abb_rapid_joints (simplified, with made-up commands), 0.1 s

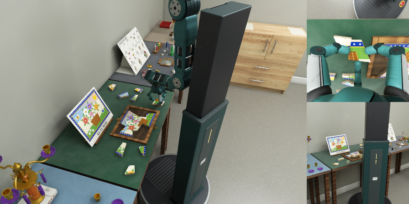R joints 2 -13 89 -41 -78 -82, 284 -79 53, 0 -1 -100, 1 100 -1, 41, tips 0 -30 137, 24 14 137, -24 14 137. Torso joints 835. Base. Camera -512 751 952, 56 -55 -62, -69 -72 2
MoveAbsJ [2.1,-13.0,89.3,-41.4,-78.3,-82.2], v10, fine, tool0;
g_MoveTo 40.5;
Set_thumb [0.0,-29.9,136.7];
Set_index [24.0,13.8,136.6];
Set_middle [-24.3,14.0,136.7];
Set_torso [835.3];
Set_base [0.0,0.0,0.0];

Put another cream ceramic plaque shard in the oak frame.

MoveAbsJ [-16.3,-15.9,91.5,-37.9,-89.2,-68.0], v800, fine, tool0;
g_MoveTo 25.5;
Set_thumb [0.0,-22.0,132.6];
Set_index [11.0,5.8,128.6];
Set_middle [-11.3,6.0,128.8];
Set_base [-0.1,0.0,0.0];
